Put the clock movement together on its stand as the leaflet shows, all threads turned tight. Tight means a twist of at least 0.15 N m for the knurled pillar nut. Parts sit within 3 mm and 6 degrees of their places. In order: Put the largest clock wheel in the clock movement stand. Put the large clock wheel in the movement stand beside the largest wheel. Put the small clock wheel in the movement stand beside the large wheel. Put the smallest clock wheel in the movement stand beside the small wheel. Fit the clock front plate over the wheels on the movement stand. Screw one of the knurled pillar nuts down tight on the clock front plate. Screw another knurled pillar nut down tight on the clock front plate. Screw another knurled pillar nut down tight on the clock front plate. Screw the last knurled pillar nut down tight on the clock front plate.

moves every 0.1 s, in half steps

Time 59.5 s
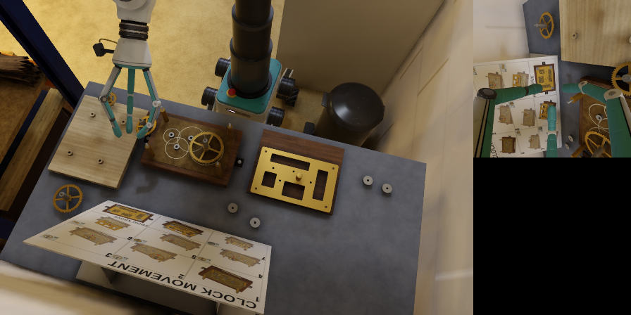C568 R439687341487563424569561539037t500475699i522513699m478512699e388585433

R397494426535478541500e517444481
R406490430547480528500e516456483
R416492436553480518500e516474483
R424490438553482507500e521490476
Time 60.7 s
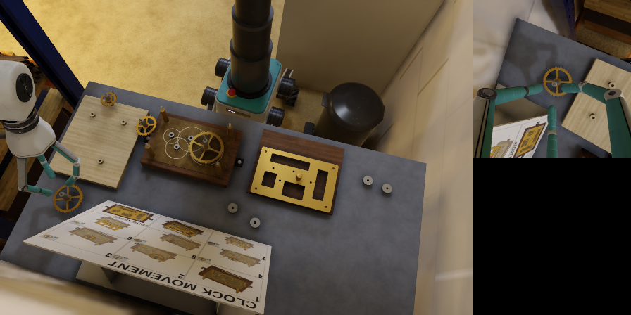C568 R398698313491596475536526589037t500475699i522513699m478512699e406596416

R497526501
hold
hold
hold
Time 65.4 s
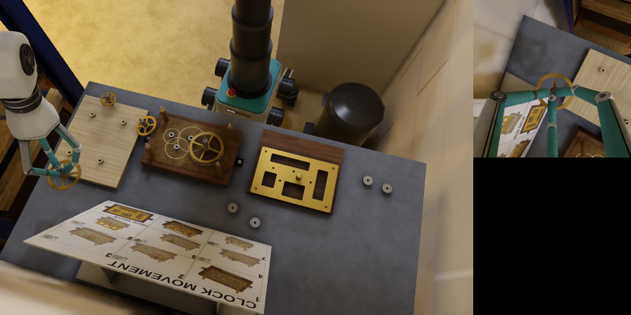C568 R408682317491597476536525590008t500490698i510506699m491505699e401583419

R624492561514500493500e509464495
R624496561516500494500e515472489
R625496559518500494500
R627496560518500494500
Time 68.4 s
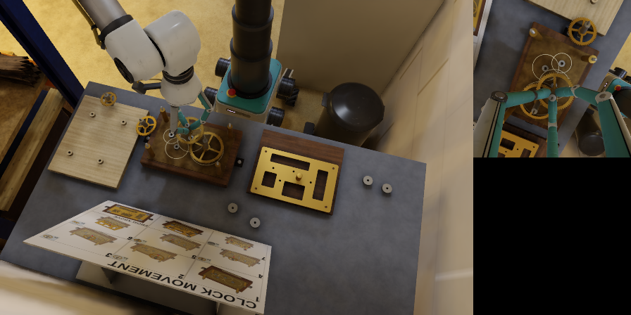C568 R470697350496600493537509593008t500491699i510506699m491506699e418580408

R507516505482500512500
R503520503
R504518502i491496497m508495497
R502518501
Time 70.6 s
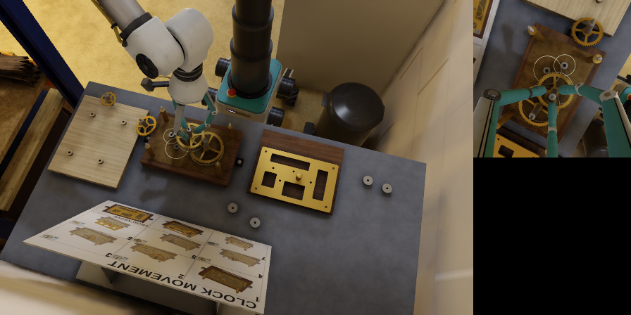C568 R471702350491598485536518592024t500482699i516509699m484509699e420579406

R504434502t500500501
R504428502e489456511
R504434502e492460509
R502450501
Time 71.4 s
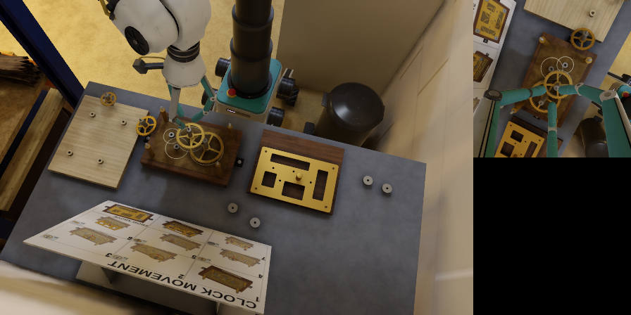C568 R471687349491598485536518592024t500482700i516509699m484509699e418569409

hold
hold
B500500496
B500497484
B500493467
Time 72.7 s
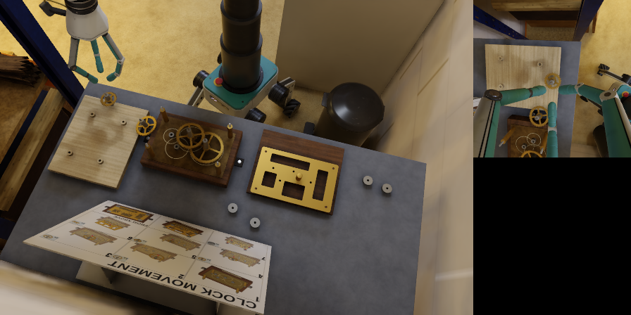C568 R416687380486598489567518572024t500482700i516509699m484509699e390569453

B500497484
hold
hold
hold
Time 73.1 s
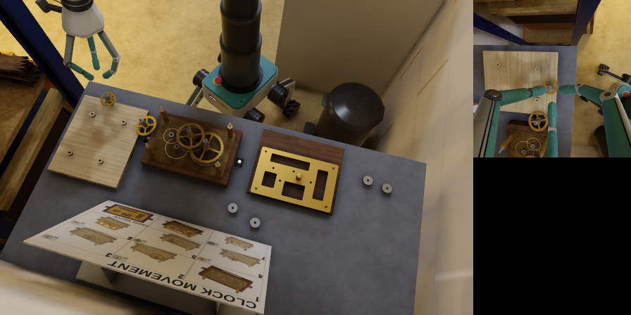C568 R415687381486598490568518571024t500482700i516509699m484509699e389569456

hold
hold
hold
hold
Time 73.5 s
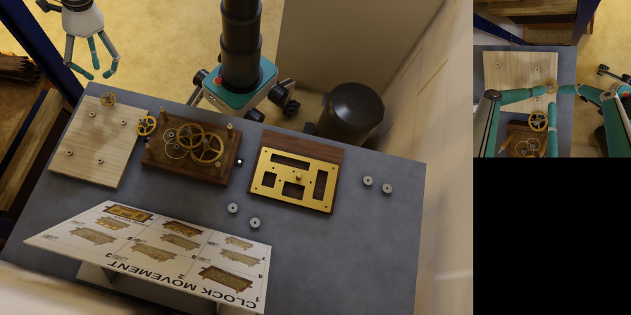C568 R415687381486598489568518571024t500482700i516509699m484509699e388569456

hold
hold
hold
Re486528512
Re476558520
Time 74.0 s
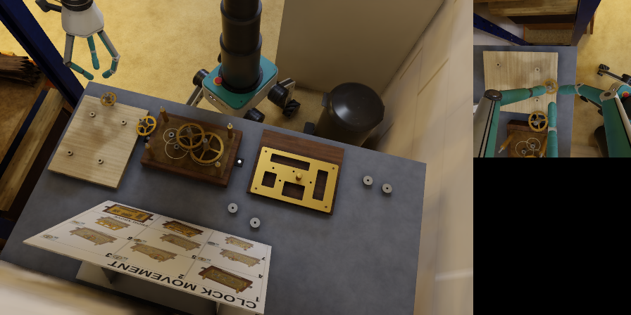C568 R415686381486598489568518571024t500482700i516509699m484509699e388570457

Re467586532
hold
hold
hold
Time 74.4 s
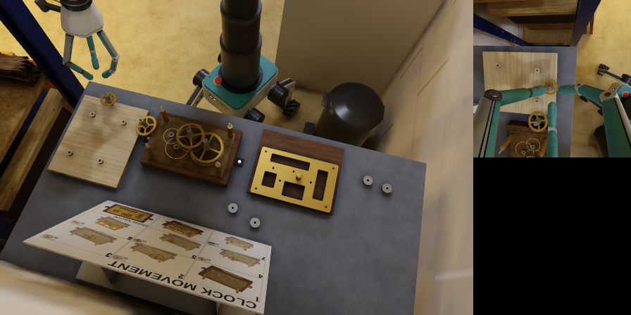C568 R414687382486598489568518571024t500482700i516509699m484509699e384580460

R506498501
Re484620532
Re488702554
Re498714556
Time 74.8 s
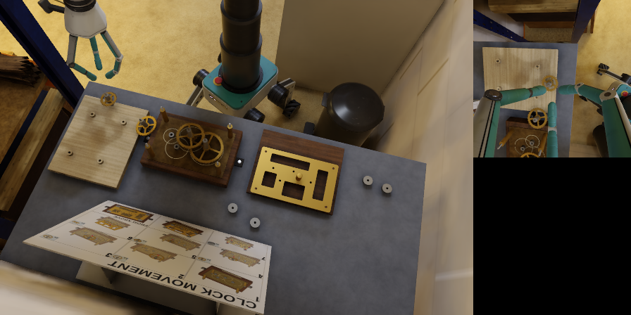C568 R417686381486598489567517572024t500482700i516509699m484509699e382594463

R490500504e515664541
Re525614524
Re532600516
Re534588512
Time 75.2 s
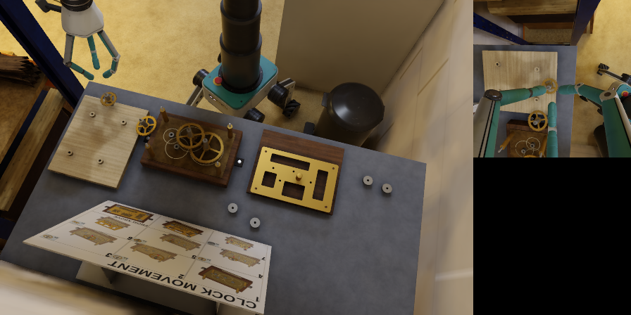C568 R415686381486598489568517571024t500482700i516509699m484509699e386619469

hold
hold
hold
hold
R515498491501500498500t500497499i502501500m498501500
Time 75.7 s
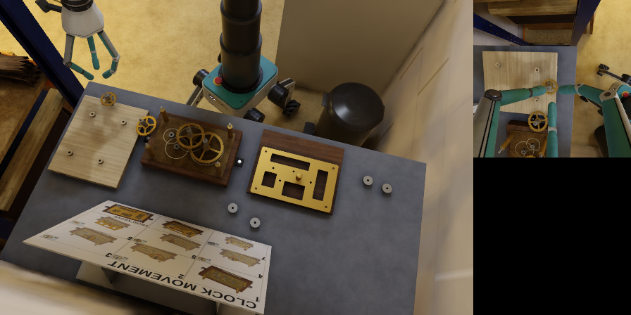C568 R415687381486598489568518571024t500482700i516509699m484509699e389625470

R527498477500502496500t500493499i505503500m494503500
R547500455498506484500t500494500
R561502439497510471500
R569504429496516457500
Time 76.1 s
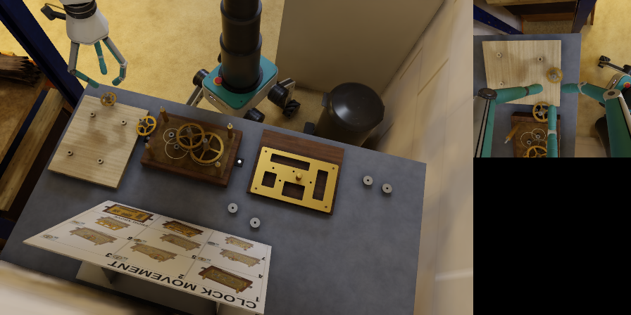C568 R421687375493599489571512569036t500475699i521512699m479512699e393626465

R570508428497518451500
R567524429499518452500
R563542433498514458500
R548564453498510473500
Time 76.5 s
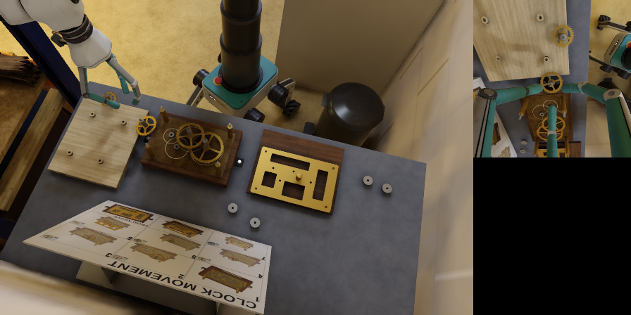C568 R434691363520597489578491561037t500475699i521512699m478512699e401631458

R529570473497506486500e538536492
R512560492
R504542500498500499500
hold
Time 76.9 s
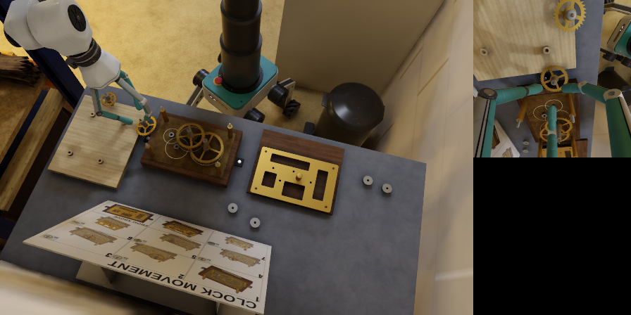C568 R438701360526596487579486559037t500475700i521512699m478512699e406636457

R502508501
hold
hold
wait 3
R498504504
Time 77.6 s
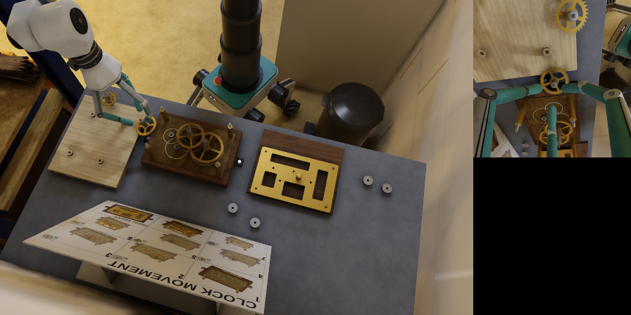C568 R438702360526596487579487560037t500475700i521512699m478512699e407636457

R496510509
R496524509
R501532507
R506534501
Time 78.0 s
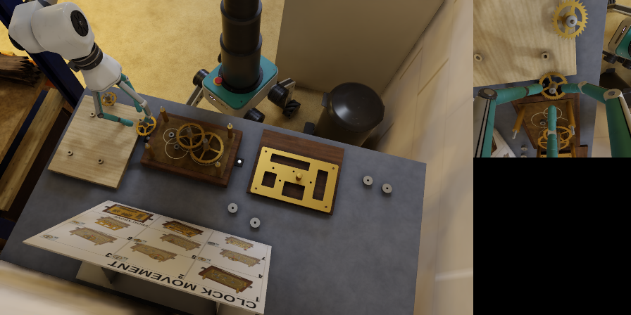C568 R437705361526596487579487560037t500475700i521512699m478512699e407638459

R510530498
R508520497
R507514499
hold
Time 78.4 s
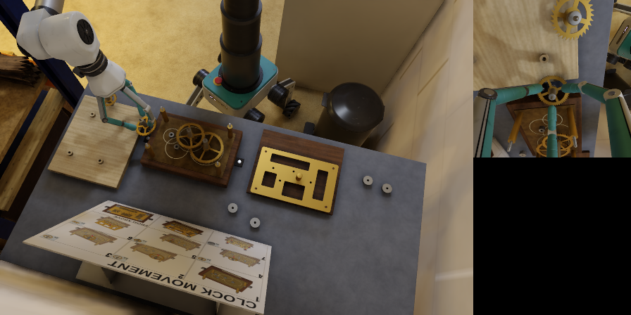C568 R438710360526596487579487560037t500475700i521512699m478512699e408639459

hold
hold
Rt500506500i496498500m505497500
Rt500511500i491495500m509495500
Rt500512500i490495500m510494500
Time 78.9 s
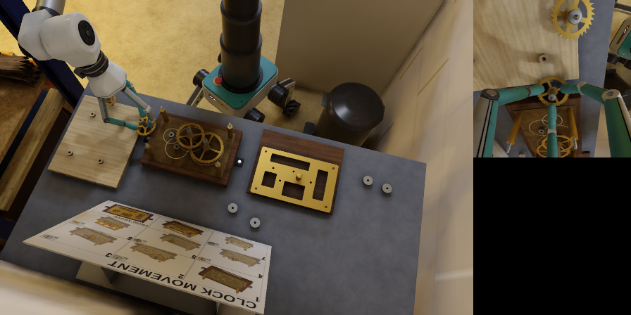C568 R438711360526596487579487560031t500478700i519511699m481511699e408639458

Rt500506500i491494500m509495500
Rt500505500i496498500m504498500
Rt500501500i501500500m501500500
Rt500505498i496498498m505497498
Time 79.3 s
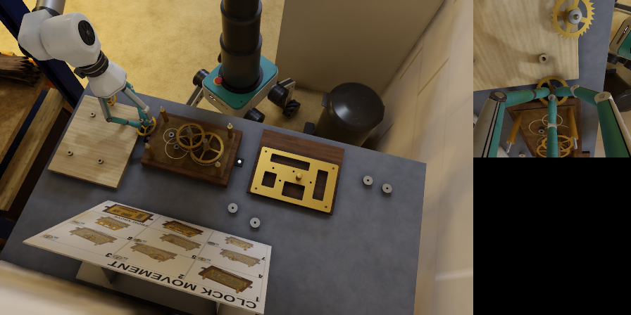C568 R438711360526596487579487560011t500489700i510506699m490506700e408639459

Rt500507498i492495497m508495497
Rt500507498i491495497m509495497
hold
hold
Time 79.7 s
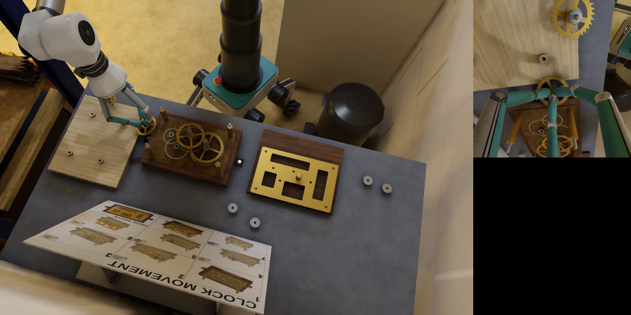C568 R438711360526596487579487560008t500490699i509505699m491505699e408639459

hold
hold
R502498501
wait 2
R502484501
R502464501
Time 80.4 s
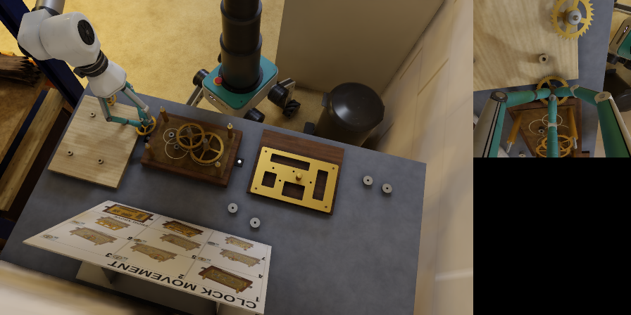C568 R438710360526596487579487560008t500490699i510505699m491505699e408639459

R502432501
R502406501
R503386497
R511382494501500503500
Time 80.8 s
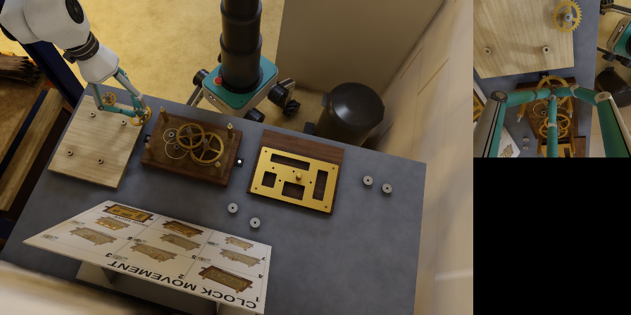C568 R438694360525596487579487560008t500490699i510505699m491506699e405635458

R536396476505500509500
R564420457508500517500
R588452442513500525500e576438398
R598478433517500531500e606434389
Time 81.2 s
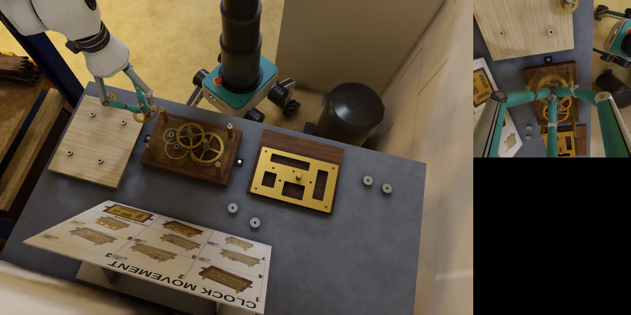C568 R447682354516598492580492559008t500490699i510505699m491506699e409625447

R600506434517500531500e626440393
R592526437514500528500
R566548456508500521500
R539558475
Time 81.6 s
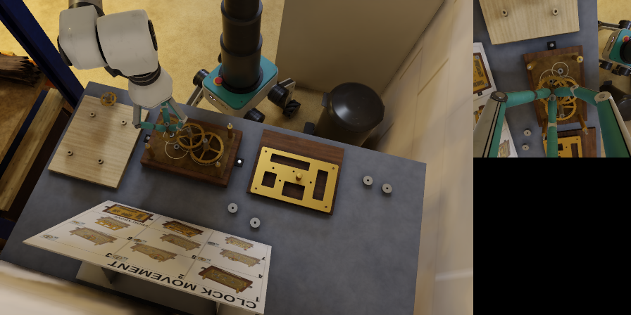C568 R461687344501600501581499559008t500490699i510506699m491506699e431615430

R515554491
R503538499
R501520503
R501506503
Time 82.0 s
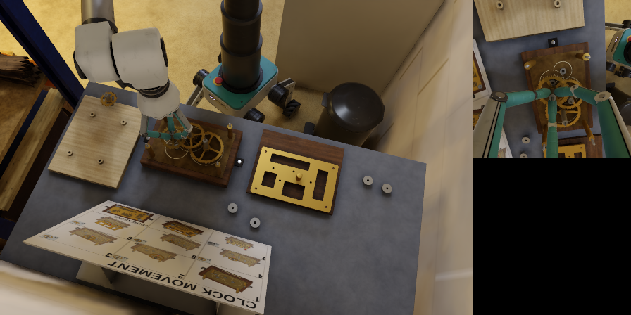C568 R461694343500600500581500559008t500490699i510506699m491506699e435617429

hold
hold
R500500500
R501506498
R501514498
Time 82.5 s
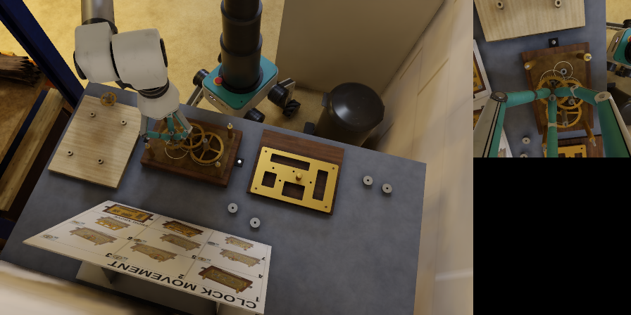C568 R461695343500600500581500559008t500490699i510505699m491506699e436617429

R501520498
R500522500
R500522500
R502522501
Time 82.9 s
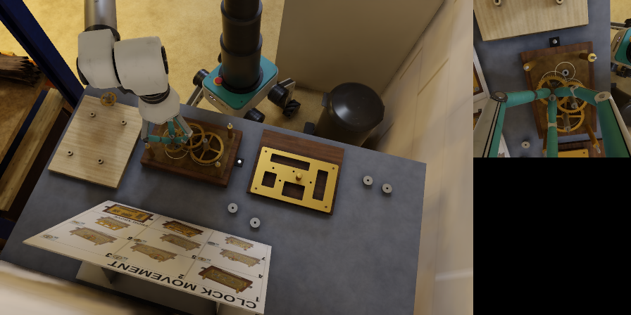C568 R461698343500600500581500559008t500490699i510505699m491506699e437618429

R504518502
R504514502
R504508502
hold
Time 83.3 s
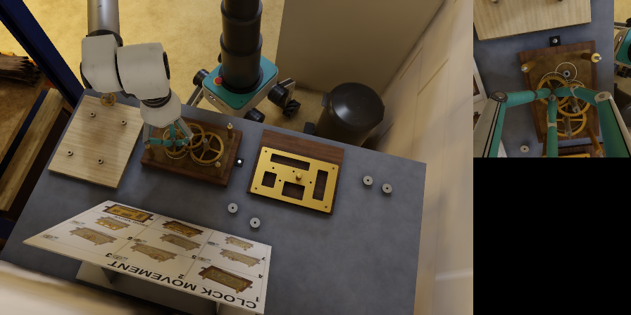C568 R461702342500600500581500559008t500490699i510506699m491506699e439619429

hold
R501498503
hold
hold
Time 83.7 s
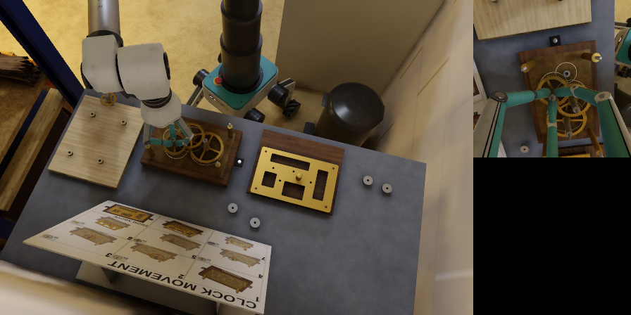C568 R461702342500600500581500559008t500491699i510506699m491506699e438619429

hold
hold
R501498503
hold
hold
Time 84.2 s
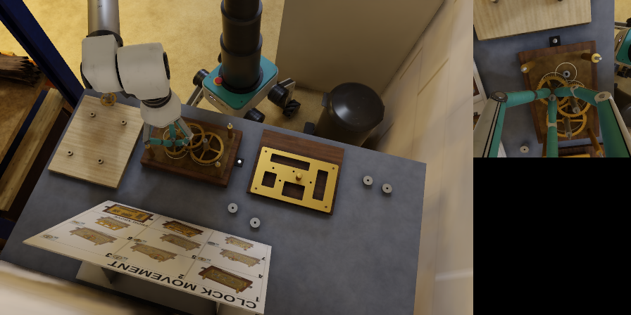C568 R461702343500600500581500559008t500491699i510506699m491506699e438619429

hold
Rt500503499i496498498m504497498
Rt500499500i500500501m500500501
Ri501500500m499501500
Rt500498500i501501500m499501500
Rt500498500i502501499m498501499
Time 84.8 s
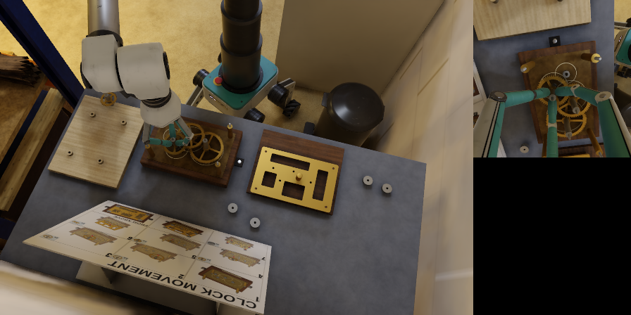C568 R461702343500600500581500559010t500489699i511506699m490506700e438619429

Rt500497500i502502500m498501500
Rt500494500i505503500m495503500
hold
hold
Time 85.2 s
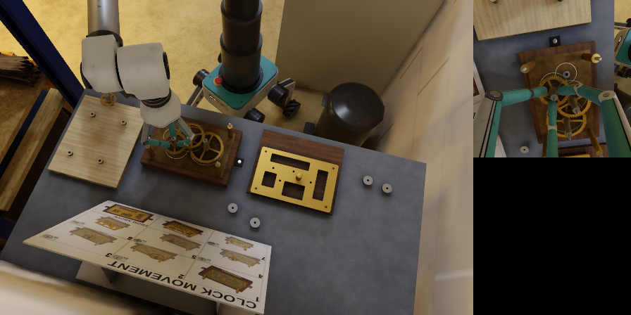C568 R461702343500600500581500559021t500483699i515509699m486509699e438619429

hold
R501490503t500499500
R501474503
R494452504494500499500t500493500i505503500m494503500
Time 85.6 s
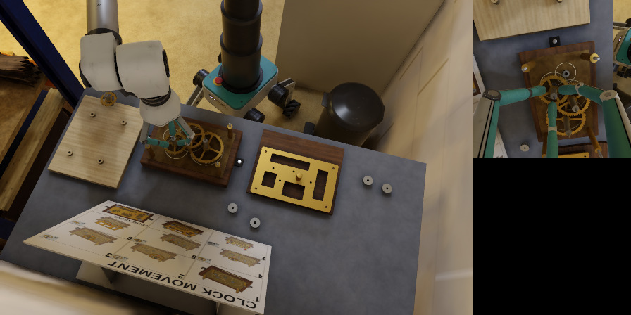C568 R461700343500600500581500559024t500481699i516510699m484510699e438619429

R482430507484500502500
R463428515466500503500
R451444523451500503500e359534586
R446470529439500505500e354544610
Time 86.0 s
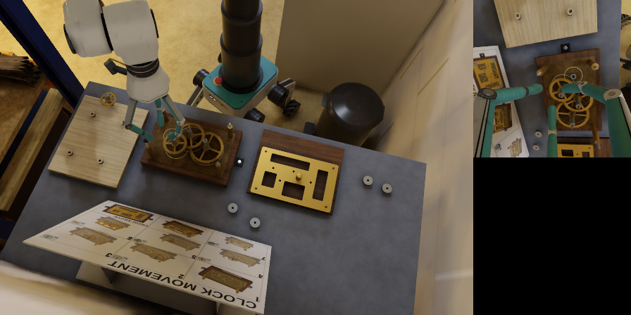C568 R456690343498599483581511558036t500475699i521512699m479512699e421622437

R447486532434500507500e370550621
R450496531433500509500
R451500529433500510500
R443502532438500513500
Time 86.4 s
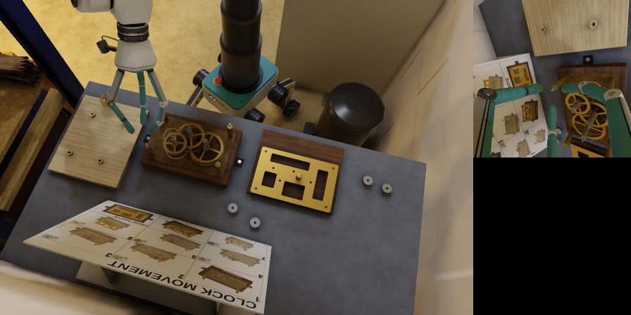C568 R444688345493582443580539546036t500475699i521513699m479512699e401630458

R431504540448502515500
R422500551470502515500
R420498561497504512500
R428494563524504506500e456460531
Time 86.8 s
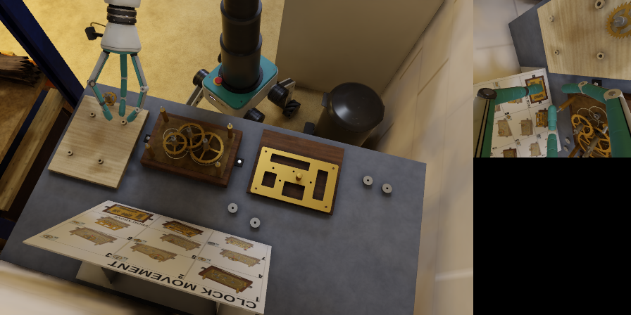C568 R430688354486571431577552538036t500475699i521513699m479512699e391635477

R442492556546504498500
R456492547560502493500
R468492541568500488500
R473496538570500484500
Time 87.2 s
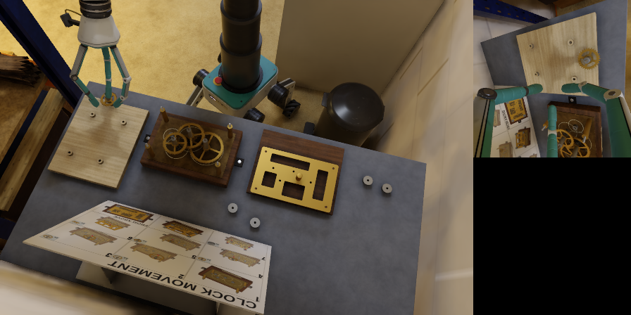C568 R422688364489590459579533552037t500475699i521513699m479512699e387626473

R474500537568500483500
R474512537562500483500
R477522534552500485500
R482530527540500489500
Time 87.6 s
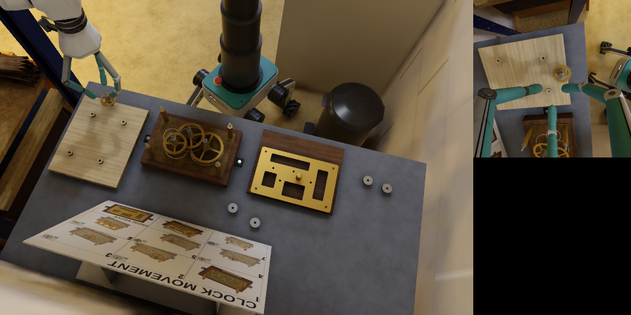C568 R418691372498600493581506559037t500475699i521513699m479512699e390620463

R490530518
R496522509510500498500
hold
hold
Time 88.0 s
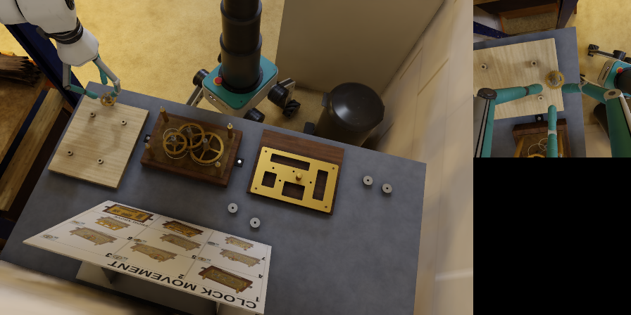C568 R417695374500600500581500559037t500475699i521513699m479512699e393621460

hold
hold
hold
R503498499
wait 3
R500502504
R497508507
R493518512502500501500
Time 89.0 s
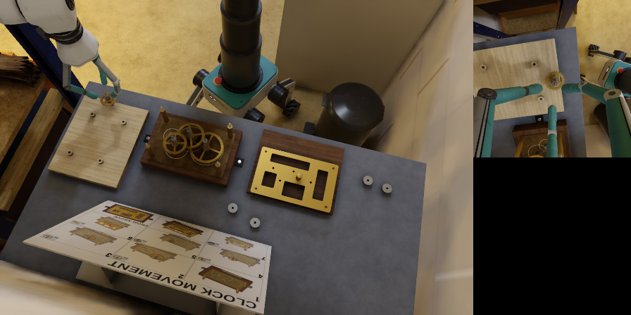C568 R416696374500600500581500559037t500475699i521513699m479512699e392621461

R492526514
R495532511
R497534507
R501532503
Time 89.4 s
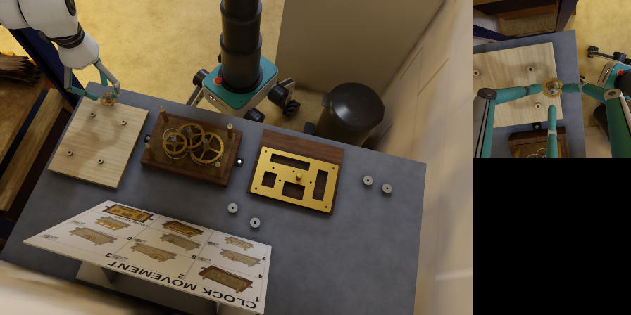C568 R415701376500600500581500559037t500475699i521513699m479512699e392623462

R502526501
R504518500
R504512502
R504506502
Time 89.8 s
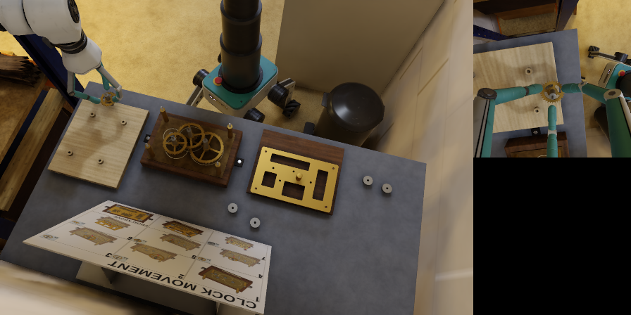C568 R415705376500600500581500559037t500475699i521513699m479512699e393625463

hold
hold
Rt500505500i496498500m504497500
Rt500510500i492495500m509494500
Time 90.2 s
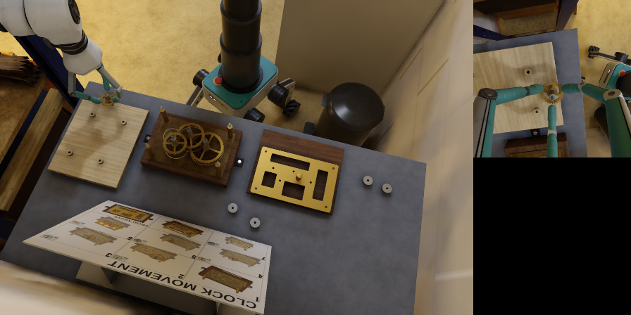C568 R415706376500600500581500559032t500478699i519512699m481511699e393625463

Rt500511500i491494500m510494500
Rt500511500i491494500m510495500
Rt500503499i497498499m504498499
Rt500506498i492496497m508495497
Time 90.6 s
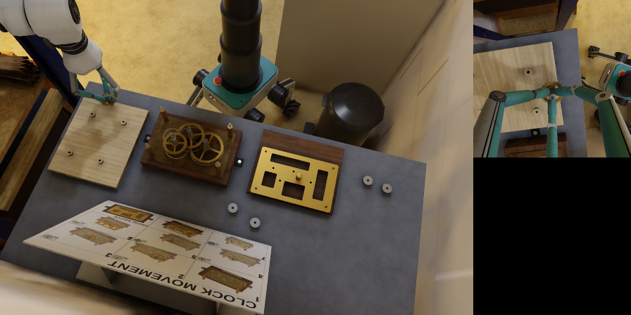C568 R415706376500600500581500559011t500488699i511506699m490506699e393625463

Rt500501500i499500500m501499500
Rt500505499i494497499m506497498
Rt500506498i493496498m508496497
Rt500506498i492495497m509495497
